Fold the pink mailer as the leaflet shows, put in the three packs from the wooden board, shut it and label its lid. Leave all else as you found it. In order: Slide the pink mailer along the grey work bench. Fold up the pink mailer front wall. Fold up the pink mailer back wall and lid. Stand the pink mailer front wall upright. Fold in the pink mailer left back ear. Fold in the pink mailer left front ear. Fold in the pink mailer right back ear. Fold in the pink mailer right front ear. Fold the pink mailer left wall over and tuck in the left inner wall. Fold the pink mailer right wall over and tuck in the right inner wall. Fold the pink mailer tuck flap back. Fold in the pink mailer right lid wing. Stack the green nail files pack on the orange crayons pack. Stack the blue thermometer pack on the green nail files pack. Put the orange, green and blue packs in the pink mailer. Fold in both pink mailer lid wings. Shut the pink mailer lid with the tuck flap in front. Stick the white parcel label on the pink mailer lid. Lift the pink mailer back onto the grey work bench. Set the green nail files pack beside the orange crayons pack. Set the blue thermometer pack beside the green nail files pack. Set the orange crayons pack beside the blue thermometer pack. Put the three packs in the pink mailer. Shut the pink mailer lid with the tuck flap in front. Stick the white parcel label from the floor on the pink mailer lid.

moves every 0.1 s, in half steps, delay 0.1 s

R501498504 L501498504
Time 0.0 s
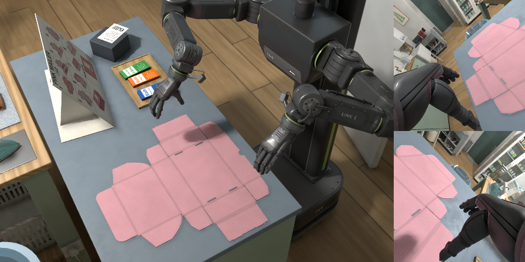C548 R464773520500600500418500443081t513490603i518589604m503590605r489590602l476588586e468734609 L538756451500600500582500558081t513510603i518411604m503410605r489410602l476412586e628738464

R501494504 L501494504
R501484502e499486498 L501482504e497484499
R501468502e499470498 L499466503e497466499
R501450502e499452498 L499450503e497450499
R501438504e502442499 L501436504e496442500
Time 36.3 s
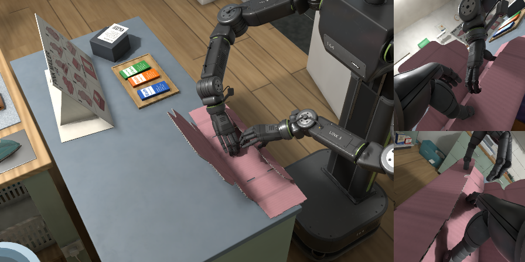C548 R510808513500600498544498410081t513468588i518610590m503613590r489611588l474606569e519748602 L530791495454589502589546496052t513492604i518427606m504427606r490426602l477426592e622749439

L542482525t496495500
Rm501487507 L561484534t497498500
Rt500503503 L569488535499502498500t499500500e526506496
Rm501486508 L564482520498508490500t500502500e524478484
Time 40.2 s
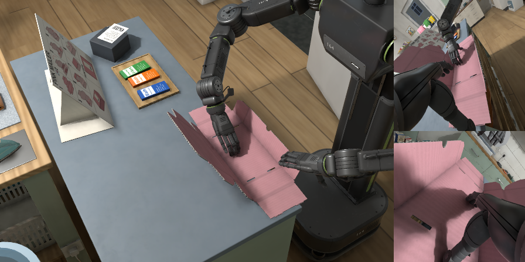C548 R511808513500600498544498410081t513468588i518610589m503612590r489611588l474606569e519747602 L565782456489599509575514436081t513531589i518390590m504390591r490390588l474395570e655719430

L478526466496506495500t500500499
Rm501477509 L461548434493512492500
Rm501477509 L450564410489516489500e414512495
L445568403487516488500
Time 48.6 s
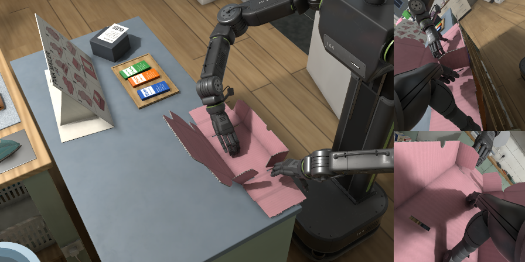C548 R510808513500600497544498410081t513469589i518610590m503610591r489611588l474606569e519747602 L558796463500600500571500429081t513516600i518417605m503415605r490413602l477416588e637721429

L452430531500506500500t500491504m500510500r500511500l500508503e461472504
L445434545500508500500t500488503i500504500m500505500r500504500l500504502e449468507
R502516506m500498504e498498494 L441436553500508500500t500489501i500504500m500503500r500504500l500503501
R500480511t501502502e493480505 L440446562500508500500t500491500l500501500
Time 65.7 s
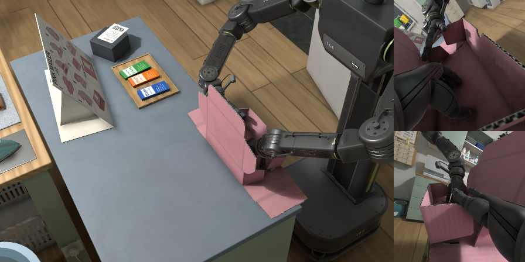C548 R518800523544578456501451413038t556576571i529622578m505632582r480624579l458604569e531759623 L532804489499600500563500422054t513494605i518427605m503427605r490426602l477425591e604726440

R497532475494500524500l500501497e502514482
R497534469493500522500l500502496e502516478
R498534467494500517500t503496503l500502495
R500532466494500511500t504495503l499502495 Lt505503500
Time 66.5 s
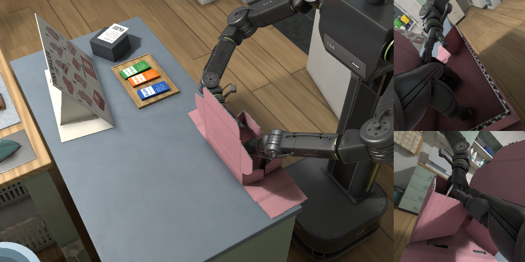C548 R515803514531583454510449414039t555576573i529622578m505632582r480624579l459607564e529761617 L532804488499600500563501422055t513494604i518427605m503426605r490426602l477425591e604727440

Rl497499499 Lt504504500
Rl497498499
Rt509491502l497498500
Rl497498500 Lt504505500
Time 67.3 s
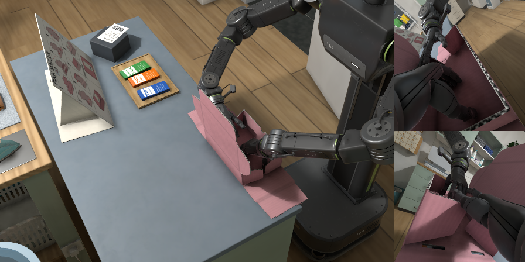C548 R514803514531584454510450414042t558573573i529622578m505632582r480624579l458607565e529760617 L533800488500600500563500422060t517498604i518427605m502424606r490426602l477425591e606723439

Rt507493502l497498500 L532380460505494502500t496497500m501503499
Rt506494502l497498500 L556404435508490505500t497497500
L577438416510484509500
Rl498498500 L593472408513478512500
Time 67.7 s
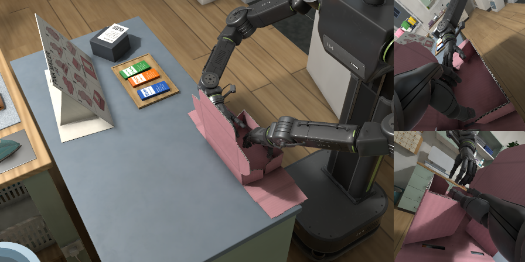C548 R515803514531584454510450414043t560572573i529622578m505632582r480624579l458606565e529760617 L537783482498600502566503425056t513495604i518427605m503426605r490426602l477425591e616716434

Rt503495502l498498500 L601502407515472516500e662524476
Rl498498500 L606526414517470517500e662532491
Rt503496502l498498500 L603546428516468519500e652536505
Rt503495502l498498500 L593562447518466523500e635540516
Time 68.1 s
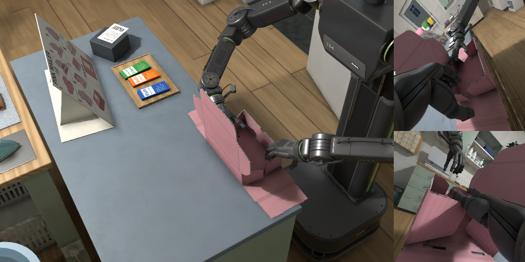C548 R515803514530583454510449414042t559573573i529622578m505632582r480624579l458606565e529761617 L555781464486598511576518438055t513495604i518427605m503427605r490426602l477425591e649720429

Rt503496502l498498500 L581568464519468527500e611534521
Rl498498499 L568566476517468528500e589534525
L556558483512472525500e570532524
Rl498498500 L537540490507478519500e553526520
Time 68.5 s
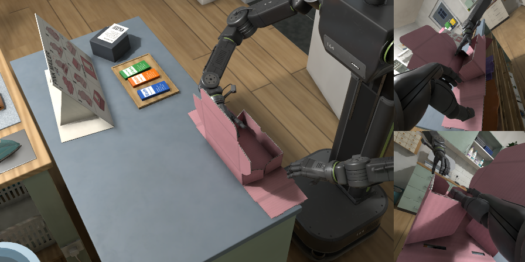C548 R515803514531584454510449414041t558573573i529622578m505632582r480624579l457606565e529761617 L568792458468593517582537456055t513495604i518427605m503427605r490426602l477425591e666727433

Rt504494502l499499501 L524522495503486514500e534524517
Rl499499503 L512512504502492512500e527528515
Rt504494502l499498504 L509510507502494510500e524536517
Rl499498504 L508508505502492510500e530540521
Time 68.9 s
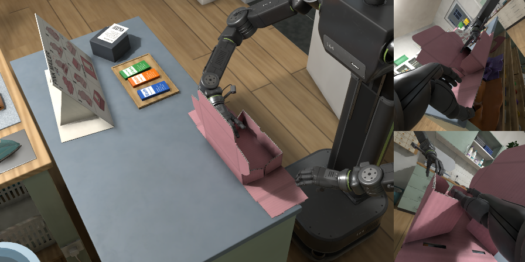C548 R515803514531583454509449414041t557574573i529622578m505632582r480624579l458606564e529761617 L571796457459590517582544463055t513495604i518427605m503427605r490426602l477425591e671729435

Rt505495502l499497504 L508508503504492509500e530538521
Rl499497504 L511508502504492509500e530536523
Rl499497504 L512510504503488514500e542550535
Rt504495502l499497505 L519516505506482521500e561580562
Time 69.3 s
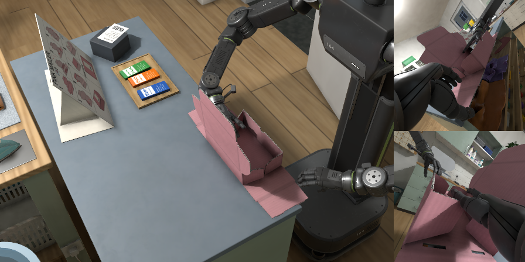C548 R515803514530583454509449414041t558573573i529622578m505632582r480624579l458605566e529761617 L573797457453587517581550467055t513495604i518427605m503427605r490426602l477425591e676736438

Rl499496505 L526522505507476529500e576610595
L533526502509472535500e580628630
L536528503508470538500e570634657
Rl497497503 L534532506508470538500e547632677
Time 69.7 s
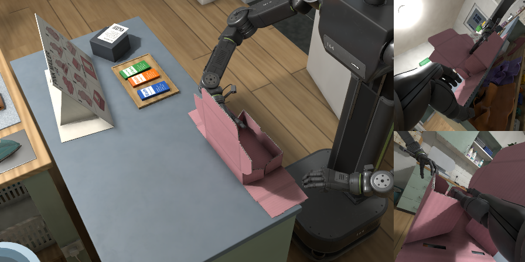C548 R515803514530583454510449415041t558574573i529622578m505632582r480624579l460604569e529761617 L576800458436576514574565481055t513495604i518427605m503427605r490426602l477425591e690757458

L527542509508472538500e515630687
L513562510506474538500e471630690
L499584513504476537500e428622678
L486600514502478538500e395606655
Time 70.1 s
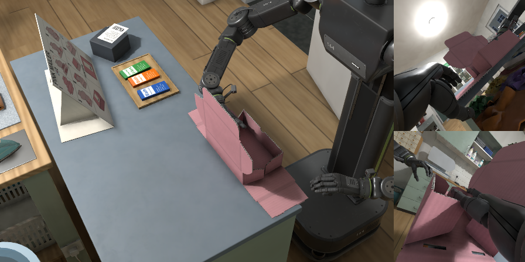C548 R515803514530583454510449415041t558574573i529622578m505632582r480624579l459603570e529761617 L581808458419559505559581495055t513495604i518427605m503427605r490426602l477425591e688779489

Rl497498501 L483592517502484532500e395578612
Rl496498501 L484560515502490521500e427544561
L491528510
hold
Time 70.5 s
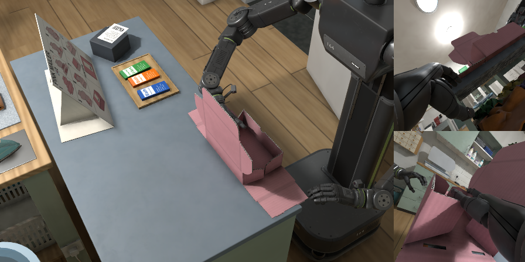C548 R515803514530583454510449415041t558574573i529622578m505632582r480624579l459604569e529761617 L578821460410544498544590500055t513495604i518427605m503427605r490426602l477425591e674789504

Rl496498501
hold
L498500501
hold
Rl496499500
hold
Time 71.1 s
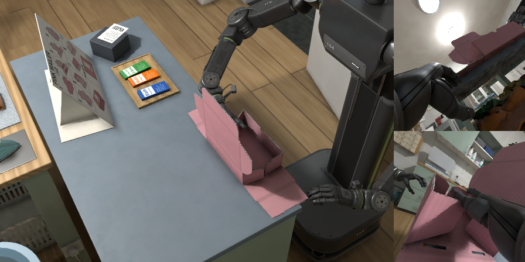C548 R515803514530583454510449415041t558574573i529622578m505632582r480624579l459604569e529761617 L578821460410544498544590501055t513495604i518427605m503427605r490426602l477425591e674789504

hold
hold
L476500499
Rt505495502 L456498498
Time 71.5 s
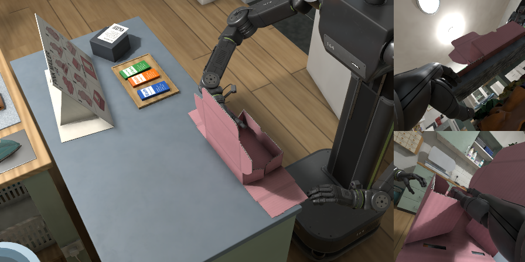C548 R515803514530583454510449415041t558574573i529622578m505632582r480624579l459604569e529761617 L577821460410544498544590501055t513495604i518427605m503427605r490426602l477425591e674789503

Rl495498501 L447486497
L455472496501500497500
Rt504495502 L471452498500502496500
Rt503496501 L484436498500506496500e530486473
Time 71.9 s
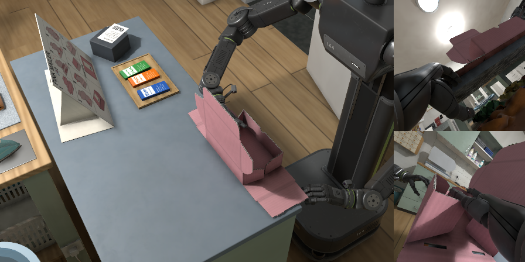C548 R515803514530583453511449415042t560572573i529622578m505632582r480624579l459604568e530761617 L570818460410544498544590501055t513495604i518427605m503427605r490426602l477425591e670791502

L492426501499516492500e544474442
Rt503496501 L494422502498528490500
Rt503496502 L493424503499538486500
L491428504499542486500m500498500
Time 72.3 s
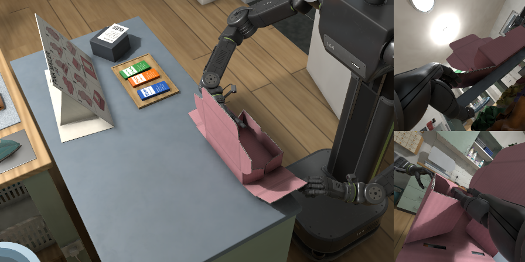C548 R515803514530583453510449415041t558574572i529622578m505632582r480624579l458604569e529761617 L569806460413549507549587495054t513495604i518427605m504428605r490426602l477425591e677787494

L487438505497544486500
L485448506495544487500
Rl497497502 L485454506496544489500e483452395
Rt502496501 L485456506496546489500m500499500e472454401
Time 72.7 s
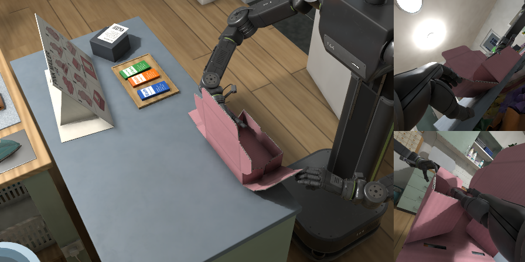C548 R515803514530583453510449415041t559574572i529622578m505632582r480624579l458604568e530761617 L567795461423557529553582479054t513494604i518429605m504427605r490426602l477425591e678777470

L484460508496546489500i500498500e462460414
L481466512496546489500m500501500e452468426
Rt503496502l497497503 L481468516495544491500i500497501e444474438
Rt503496502 L478470519495544493500e436480446
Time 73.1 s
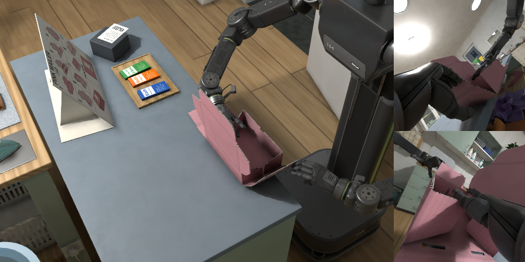C548 R515803514530583453510449415039t556575571i529622578m505632582r480624579l458604568e529761617 L565790463437562547550579463054t513494604i517428605m504427605r490426602l477425591e671771457

L470472533493544494500
Rl498497503 L459474548493544492500i501498500
L449482563493538494500i501498499
Rt505495503 L445490569493532494500
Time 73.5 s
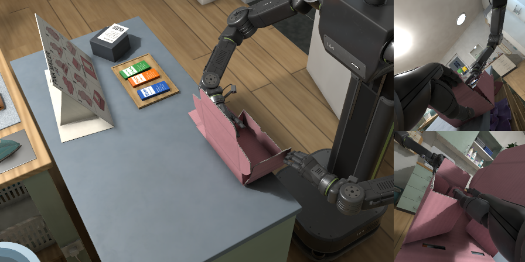C548 R515803514530583453510449415039t555576571i529622578m505632582r480624579l458604568e529761617 L559785470453566558541575449055t513494604i518427606m504427605r490426602l477425591e658770450

L444496567491524493500
L443500559483516489500
Rt505494503 L442504544475508484500
Rt505494503 L443508529466502479500m500499500
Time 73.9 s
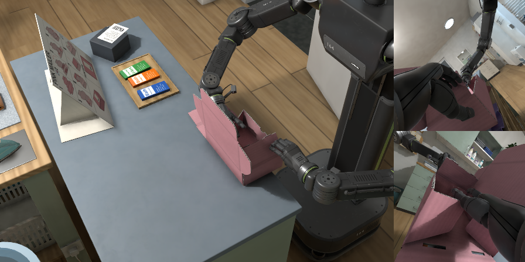C548 R515803514530583453510449415040t557575572i529622578m505632582r480624579l458604568e530761617 L552785479463571559538570439054t513494604i518427605m504428605r490426602l477425591e648771450

Rt505494503 L443508514463500476500e434466474
L443510503461498477500i499501500e432462475
Rl498497504 L449514496461498477500
L457518495461498477500m499500500
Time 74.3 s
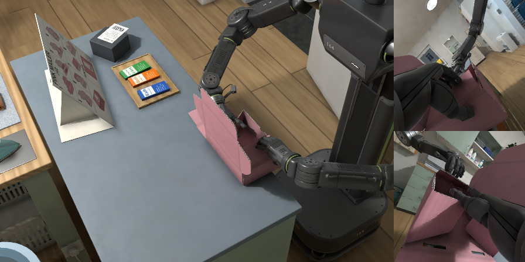C548 R515803514530583453510449415042t560573573i529622578m505632582r480624579l458604569e530761617 L541788481475588540546547425056t513494604i517426605m504426605r490426602l477425591e634765446

L473514496472500483500
hold
Rt502496502l497498502
Rl497498501
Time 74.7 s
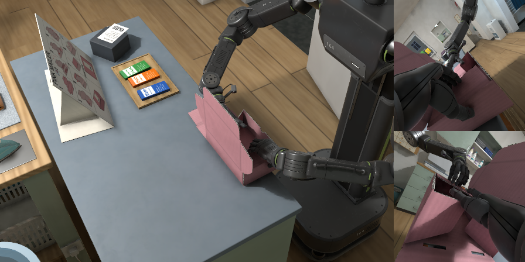C548 R515803514529583453510448415042t559573573i529622578m505632582r480624579l459603570e530761617 L538790480482594529549535420056t513494604i517427605m503425605r490426602l477425591e628763445

Rt502497502 Lm500502500
Lm500502501
hold
Rt504495501l497497503 Lm500502500
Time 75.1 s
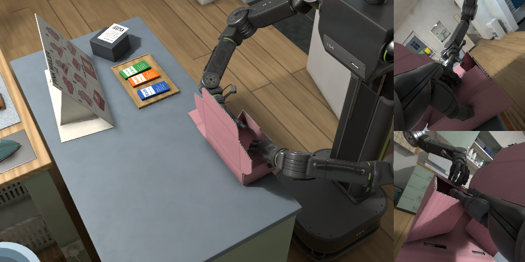C548 R515803514530583453510448415041t559573573i529622578m505632582r480624579l459604568e530761617 L538790480482594529549534420055t513494604i517427605m503426605r490426602l477425591e628763445

Rt502497501 Lm500502500
Rt504495501
Rt503496502 Lm500502500
Rt504495502l496497502 Lm500503500
Li500501500m500502500l500501501
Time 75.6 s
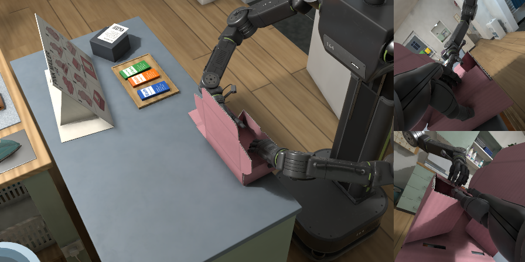C548 R515803514530583453510449415040t557574572i529622578m505632582r480624579l459604569e530761617 L538790480482594529549534420055t513494604i517427605m503426605r490426602l477425591e628763445

L497506503492500495500t500495500i500506500m500506500r500505500l500506500
L495512508480500486500l500506500
Rt505494502 L495516508473500480500t500499500i500505500r500505500
L496518506473500480500t500501500i500505500m500505500r500505500l500504500
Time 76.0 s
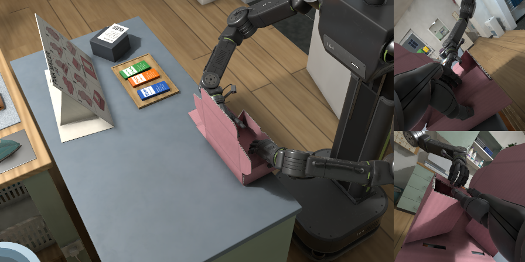C548 R515803514530583453510449415040t557575572i529622578m505632582r480624579l458604569e530761617 L538791480486596523551527418049t512492604i517432605m503429606r490430602l477431592e626761444

L501518502478500483500i500505500m500505500r500505500l500506500
Rt505495502 L504516499483500483500i500505500m501500500r500505500
L505516496487500484500t501492500i500503500m501502500r500504500l500502500
L505516496490500487500t501491500e485484495
